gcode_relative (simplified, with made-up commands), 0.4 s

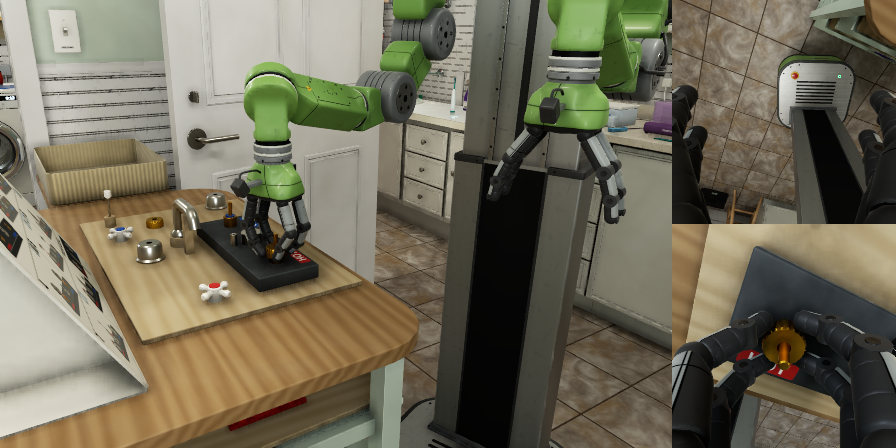R 442 -210 59, 0 0 -100, 10 -100 0, 15, tips 19 -16 147, 18 15 147, -18 16 147, -18 -15 146. L 337 193 199, 0 0 -100, 0 -100 0, 126, tips 18 74 147, 18 -74 147, -18 -74 147, -18 74 147. Base. Camera 1054 381 406, -75 -57 -34, -61 79 1

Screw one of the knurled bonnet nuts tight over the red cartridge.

T1 G91 G1 X-0.5 Y-0.1 Z-2.9 A0.0 B0.1 C-47.1 S0.0
T1 M100 (thumb) 0.1 10.9 -6.1
T1 M100 (index) 0.0 -17.2 -9.0
T1 M100 (middle) 0.0 -22.2 -8.3
T1 M100 (ring) 0.0 20.9 -8.9
